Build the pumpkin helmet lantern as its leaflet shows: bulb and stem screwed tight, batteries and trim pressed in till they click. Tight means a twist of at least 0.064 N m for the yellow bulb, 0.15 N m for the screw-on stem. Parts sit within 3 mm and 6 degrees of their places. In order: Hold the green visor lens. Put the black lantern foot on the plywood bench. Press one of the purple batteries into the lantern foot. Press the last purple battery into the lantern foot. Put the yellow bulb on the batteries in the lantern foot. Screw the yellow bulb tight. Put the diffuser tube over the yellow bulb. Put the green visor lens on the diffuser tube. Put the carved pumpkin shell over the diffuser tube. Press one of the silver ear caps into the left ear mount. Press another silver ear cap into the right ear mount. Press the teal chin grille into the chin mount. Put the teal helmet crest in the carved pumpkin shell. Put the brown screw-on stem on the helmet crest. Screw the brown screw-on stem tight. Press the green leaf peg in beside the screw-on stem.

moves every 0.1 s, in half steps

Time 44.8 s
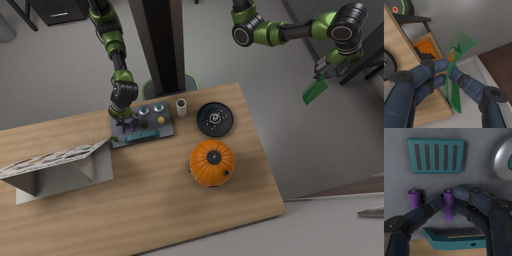C570 R424732340511599492593493535009t500488643i512515646m488513645e406675433 L619668363495600501596505471000t500507645i512493646m488493646e553662415

R496478501t500504498i500492498m500494498
R502454499t500505498m500493498
R515430494498498501500
R542416485496494501500t500501500i500497499m500499500
R573414479495490503500t500501501i500498500m500499501
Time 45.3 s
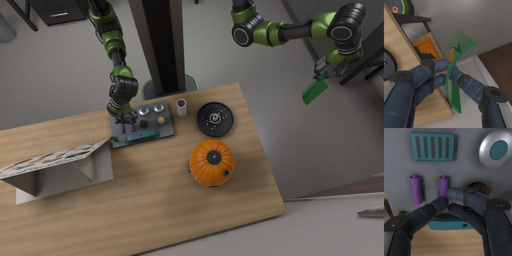C570 R427722339511599491593494537000t500492642i512508644m488507644e406675432 L619668363495600501596505471000t500507645i512493646m488493646e553662415

R606426477495488503500t500495504i500502503m500503503
R627442479495484503500t500497504i500501503m500500503
R641460486496482501500t500499503i500499502m500499502
R641476494496482501500t500503501i500496500m500496500
R605486499t500505500i500495500m500496500
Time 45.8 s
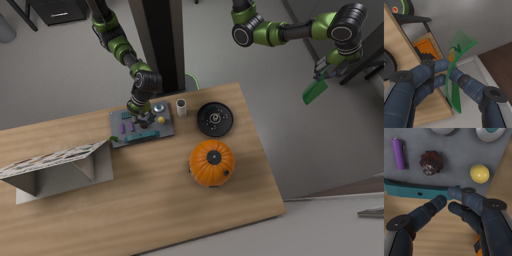C570 R451713336509599489589497546000t500491646i512507647m488506647e411676420 L619668363495600501596505471000t500507645i512493646m488493646e553662415

Rt500502499i500498499m500498499
R523496502t500506497i500496498m500495498
Rt500509496i500493497m500492497
Rt500510496i500492497m500491497
Rt500504499i500496499m500496499
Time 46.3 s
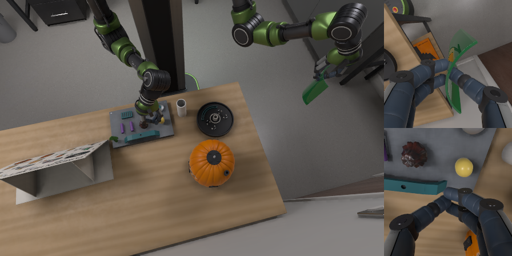C570 R456713336510599488588497548000t500495644i512503645m488502646e413675417 L619668363495600501596505471000t500507645i512493646m488493646e553662415

R486500502502502499500t500501499i500499499m500499499
R455504501506510500500t500496500i500505500m500505500
R419510500511518501500t500489501i500512501m500512501
R390518500515524500500t500486501i500515501m500515500
R376520501516526500500
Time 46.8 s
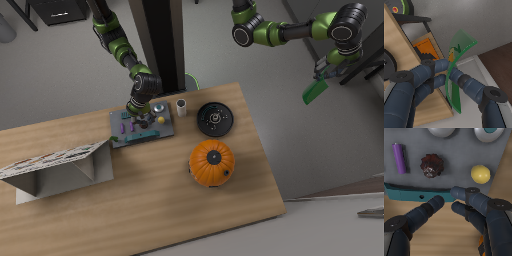C570 R445714336509599493591495540012t500484645i512514646m488513646e412675418 L619668363495600501596505471000t500507645i512493646m488493646e553662415

R371518503519528501500m500507500
R379520505517528502500
R404530506513522503500
R436538506509516504500
R464530505m500501500
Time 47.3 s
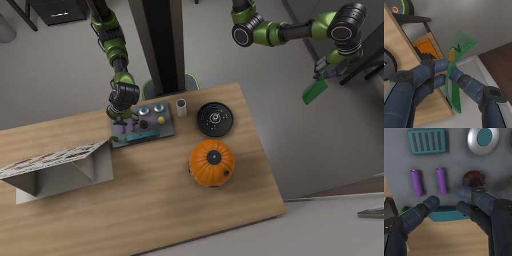C570 R426720336508600502596492525021t500480645i512519646m488518646e410676420 L619668363495600501596505471000t500507645i512493646m488493646e553662415

R482518503
hold
Lt500491496m500506498
hold
hold
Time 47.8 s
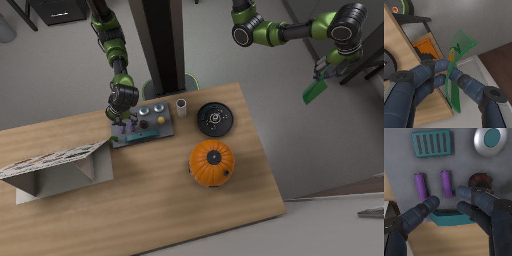C570 R425721336507600502597493524021t500480645i512519646m488519646e410676421 L619668363495600501596505471000t500507645i512493646m488493646e553662415

R499520502498496499500
R499538502498492499500
R499550502
R499548502498494501500
R499540502
